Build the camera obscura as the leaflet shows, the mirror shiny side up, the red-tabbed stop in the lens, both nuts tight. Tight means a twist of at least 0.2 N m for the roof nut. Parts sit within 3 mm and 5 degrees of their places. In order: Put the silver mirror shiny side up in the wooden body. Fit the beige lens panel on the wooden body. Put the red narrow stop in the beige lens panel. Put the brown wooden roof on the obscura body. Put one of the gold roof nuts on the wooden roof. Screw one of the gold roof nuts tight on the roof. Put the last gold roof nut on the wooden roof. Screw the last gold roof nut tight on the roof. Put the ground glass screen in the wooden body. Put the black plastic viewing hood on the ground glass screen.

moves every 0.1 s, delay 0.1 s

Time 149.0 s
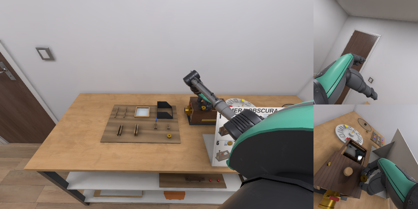C541 R568628392500600500600500492018t516528624i525562626m506559625r490543556l478542551e569578313 L354494254528515595584544469096t515512623i521394624m504394625r487393622l472396602e393578196 E470541

R501500501500451501500t499498500i500501500m500503500
R500499501500450501500t500497500i500502500m500503500
R500499501500449501500t500495500i500507499m500506500r500499502l500499501
R500499501500449501500t500497500i499507499m500506500r500500504l501497503e543469480
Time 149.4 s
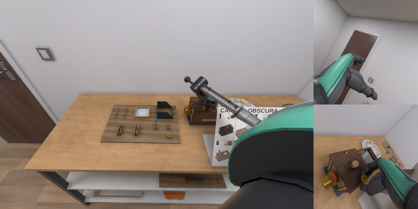C541 R568628393500600500582500557023t515525624i525563627m506562625r490543556l478542551e588576302 L354494254528515595584544469096t515512623i521394624m504394625r487393622l472396602e392578196 E470541

R500498502500449501500t499500500i499505499r500499505l500499504
R499498502500450501500t500503500r500499503l501499503
R499498502500454501500i500499500r500497504l500501504e520463497
R500498502500459501500i500499500r500498504l501499504
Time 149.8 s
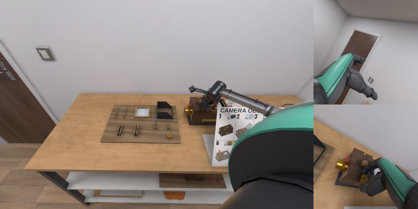C541 R568629393501600499520501598031t515523624i524570625m506568625r490542561l478540555e604562295 L354495254528515595584544469096t515512623i521394624m504394625r487393622l472396602e392578196 E470541

R500498502500462502500r500499504l501499504e506472506
R501498502500466501500
R502497503501469501500m501502501l500500501
R501499502500468501500r500500501
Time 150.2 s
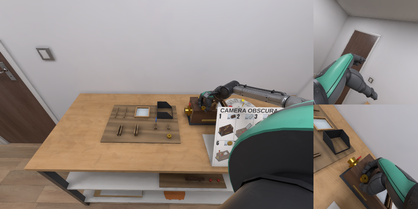C541 R568628393501600499463501593028t515525624i524569625m506568625r490540565l479539559e607551297 L354495254528515595584544469096t515512623i521394624m504394625r487393622l472396602e393578196 E470541

R501500501500464501500
R500500500500461501500
R499500500500458501500
R499500500500455500500e457518534
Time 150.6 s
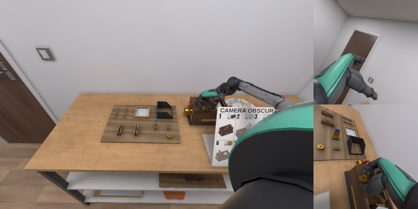C541 R568628393500600500422500562029t515525624i524569625m507569626r490540566l478539559e601562300 L354494254528515595584544469096t515512623i521394624m504394625r487393622l472396602e392578196 E470541

R498500500500464500500
R497500499499482500500
hold
hold
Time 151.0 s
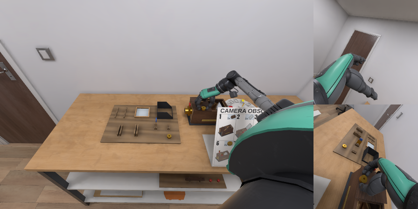C541 R568628393500600500402499518029t515525624i524569625m507569626r490540566l478539559e587566311 L354495254528515595584544469096t515512623i521394624m504394625r487393622l472396602e393578196 E470541

hold
hold
R500500501500501500500t500503500i500497500m500496500
R500500501500502500500t500505500i500495500m500494500
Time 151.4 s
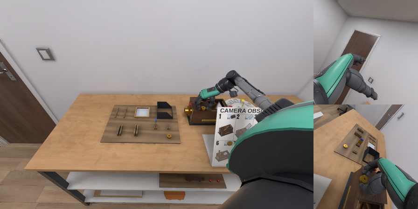C541 R567628393500600500402500518029t515525624i524569625m507569626r490540566l478539559e587566311 L354495254528515595584544469096t515512623i521394624m504394625r487393622l472396602e393578196 E470541

R500500500500503500500i500495500m500494500
Rt499499500i500495500m500494500
R500500500500502500500i500495500m500494500
R500500500500504500500i500495500m500494500
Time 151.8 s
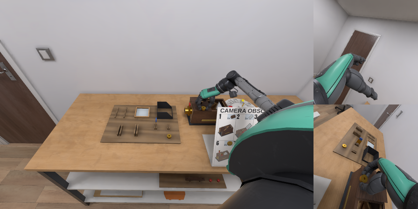C541 R568628393500600500402500521021t515527625i524564625m507563626r490540566l478539559e587566311 L354495254528515595584544469096t515512623i521394624m504394625r487393622l472396602e393578196 E470541

R501500500500508500500t500502500i500498500m500498499
R502500500500514499500t501508499i499498499m499497498r500500499e513505486
R503500500500527499500t502514497i499496498m499495497r500500497l501500498
R503500500501540499500t502514497i499495498m499493497
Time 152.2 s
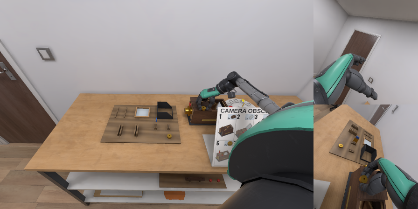C541 R568628393500600500406500533020t515526625i524561626m507561626r490540566l478539559e591567307 L354495254528515595584544469096t515512623i521394624m504394625r487393622l472396602e393578196 E470541

R502499500501544499500t501513496i499493497m500492496r500500497l501501497
R501500500501542500500t500513496i498491497m500491496r500500497e523488479
R499500500501541500500l501500497e510505481
R500500499501542500500i498492498r500500497l500500498e496527480
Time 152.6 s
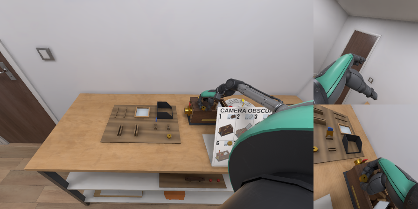C541 R568628393500600499448501585018t515528624i524562625m507561625r490540562l479540556e604565293 L354494254528515595584544469096t515512623i521394624m504394625r487393622l472396602e392578196 E470541

R501500499501544500500e488532485
R501500499500547499500t503514497r500501497l500500498
R501500499500549499500
R501500499500550499500t502513497r500501498l500501498
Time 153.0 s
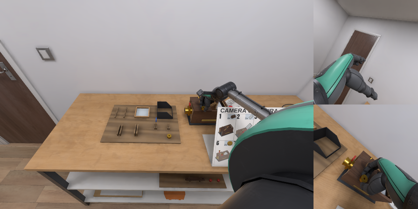C541 R568628393499600500503500600018t514528624i524561625m507561626r490540559l479540554e599575289 L354494254528515595584544469096t515512623i521394624m504394625r487393622l472396602e393578196 E470541

R500501499500550499500
R500501499500550498500
R499501498499550498500t501514496m499493497r500501499l500501499
R499501499499550499500
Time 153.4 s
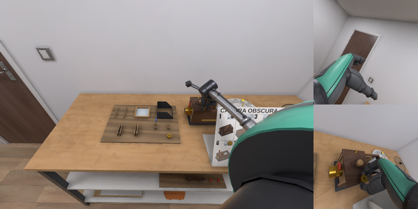C541 R568628393499600501570500571018t515527624i524561625m507560625r490541558l478541552e585584295 L354495254528515595584544469096t515512623i521394624m504394625r487393622l472396602e393578196 E470541

R499501499499550499500
R499501498499549499500r500501499
R498501498499543499500
R498500498499524499500
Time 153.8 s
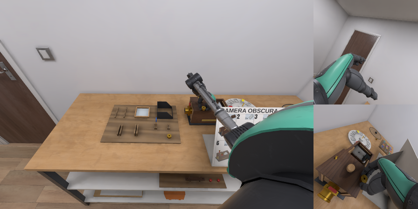C541 R568628393500600501600500496018t515528624i524561625m506560625r490542556l478541551e561583311 L354495254528515595584544469096t515512623i521394624m504394625r487393622l472396602e393578196 E470541

R499500499
R500500499500501500500
hold
hold
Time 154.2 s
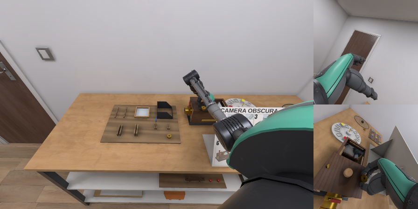C541 R568628393500600500598500481018t515528624i524561625m506560625r490542556l478541551e559582313 L354494254528515595584544469096t515512623i521394624m504394625r487393622l472396602e392578196 E470541

R500501500500493500500t500509498i499495498m500496498
R500500500500485500500t500502500i500499500m500499500
R501500500500470501500t500499500i500501500m500501500
R501500501500456501500t500498500i500501500m500502500e542510472
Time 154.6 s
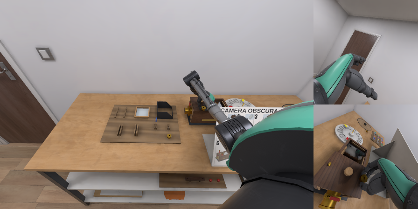C541 R568628393501600500600499491018t515528624i524562625m506560625r490542556l478541551e562583311 L354495254528515595584544469096t515512623i521394624m504394625r487393622l472396602e393578196 E470541

R501500501500451501500t500498500i500502500m500503500
R501500501500450501500t500497500i500502500m500503500
R500499501500449501500t500496500i500506500m500507500r500499502l500500501
R499499501500449501500i500506500r500497503l500499504
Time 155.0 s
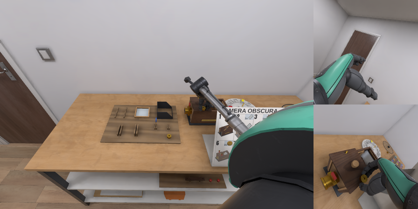C541 R568629393500600500582500557023t515525624i524564626m506563625r490542556l478541551e580586299 L354495254528515595584544469096t515512623i521394624m504394625r487393622l472396602e393578196 E470541

R499499501500449501500t500499500i500505500r500499506l500499503e540479480
R500499502500449501500t500502500r500499504l501498505
R500499502500450501500r500500503l500500503
R500499501500452502500i500499500r500500502
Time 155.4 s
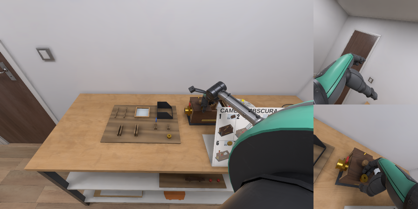C541 R568629393501600499520501598031t515523624i524570626m506569625r490540561l478540555e596578290 L354495254528515595584544469096t515512623i521394624m504394625r487393622l472396602e393578196 E470541

R500499501500454502500r500500502l500500502
R500499502500456502500r500500502
R501499502500457501500r500500502
R501499502500456501500r500500502l501500501
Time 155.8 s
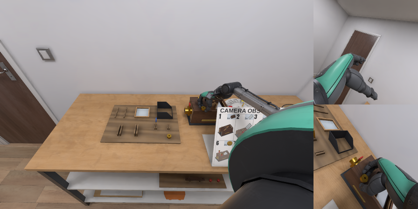C541 R568629393501600499453501588029t515524624i524569626m506568625r490540564l478540558e602569293 L354495254528515595584544469096t515512623i521394624m504394625r487393622l472396602e393578196 E470541

R499499501500455502500
R498500501500454502500l501499501
R499499500500458501500
R499498499500475501500
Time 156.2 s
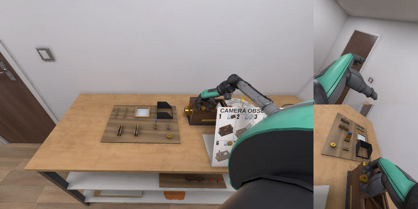C541 R568629394500600500408500539029t515524624i524569625m506569625r490540566l479539559e592569305 L354495254528515595584544469096t515512623i521394624m504394625r487393622l472396602e393578196 E470541

R499499500
hold
hold
hold
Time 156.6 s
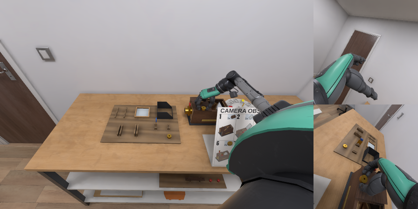C541 R567629393500600500402499518029t515524624i524569626m506569625r490540566l479539560e586568311 L354495254528515595584544469096t515512623i521394624m504394625r487393622l472396602e393578196 E470541

Ri500499500
Rt500505500i500495500m500495500
R500499500500502500500
Rt500505500i500494500m500495500
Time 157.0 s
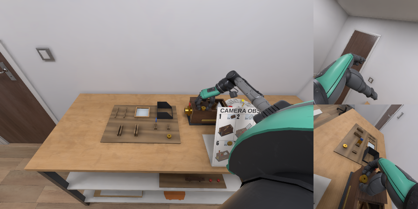C541 R568629394500600500402500518027t515525624i524568626m506568625r490540566l479539560e586568311 L354495254528515595584544469096t515512623i521394624m504394625r487393622l472396602e393578196 E470541

R500499499500502500500t500499500i500494500m500495500
R500499500500503500500i500494500m500495500
R500499500500503500500i500499500m500498500
R501500500500507500500t500508499i499497499m500498499l500500499
